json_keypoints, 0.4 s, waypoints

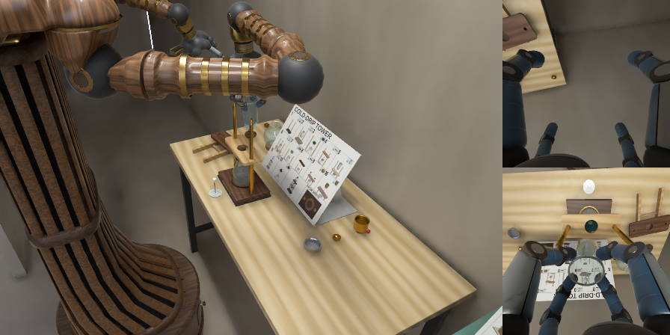R 540 -39 1100, 9 2 -100, 70 71 8, 52, tips 0 -36 178, 36 -1 177, 0 35 177, -35 0 177. L 559 491 1051, 45 24 -86, -65 75 -13, 178, tips 0 99 179, 99 0 179, 0 -99 179, -98 0 179. Base. Camera 91 -1104 1642, 32 75 -58, 92 -39 0
{"right": {"points": [528.7, -41.1, 1219.1, 514.7, -64.0, 1096.7, 564.8, -13.1, 1102.5], "thumb": [0.0, -35.9, 177.6], "index": [36.1, -0.5, 177.2], "middle": [0.3, 35.3, 177.4], "ring": [-35.2, -0.3, 177.1]}, "left": {"points": [505.0, 462.8, 1154.9, 494.0, 564.9, 1038.1, 623.2, 417.6, 1064.5], "thumb": [0.0, 98.8, 179.3], "index": [98.7, -0.2, 178.7], "middle": [-0.1, -98.6, 179.4], "ring": [-98.5, 0.3, 179.0]}, "base": [0.0, 0.0, 0.000]}

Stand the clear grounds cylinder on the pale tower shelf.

{"right": {"points": [525.4, -17.4, 1178.5, 506.3, -37.6, 1058.4, 546.2, 2.7, 1058.6], "thumb": [0.0, -24.0, 172.6], "index": [18.1, 0.4, 169.7], "middle": [0.3, 17.3, 169.9], "ring": [-17.2, -0.3, 169.8]}, "left": {"points": [504.8, 462.5, 1155.0, 493.9, 564.8, 1038.3, 623.2, 417.1, 1064.7], "index": [99.1, -0.3, 178.6], "middle": [-0.2, -99.3, 179.3], "ring": [-98.4, 0.3, 179.1]}}
